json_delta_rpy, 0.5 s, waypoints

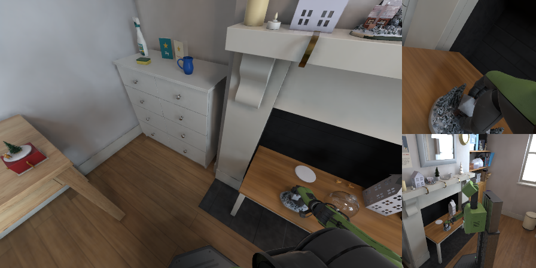R 300 -588 43, 18 -9 -98, 89 -40 20, 32, tips 16 28 124, 21 76 125, 4 76 125, -13 76 121. Base. Head -14 45. Camera 130 -21 832, 69 -17 -70, -25 -97 0

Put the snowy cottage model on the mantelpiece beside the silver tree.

{"arm": {"position": {"x": 2.4, "y": 0.5, "z": 25.9}, "rotation": {"roll": 0.0, "pitch": -0.1, "yaw": 4.5}, "grip": 0.18, "thumb": {"thumb_x": 2.5, "thumb_y": 32.2, "thumb_z": -13.3}, "index": {"index_x": -0.4, "index_y": -20.4, "index_z": -4.9}, "middle": {"middle_x": 0.4, "middle_y": -10.1, "middle_z": -2.8}, "ring": {"ring_x": 0.7, "ring_y": -3.6, "ring_z": -0.3}}, "base": {"forward": 0.3, "left": 0.0, "turn_left": 0.0}, "head": {"pan": 0.1, "tilt": -0.1}}
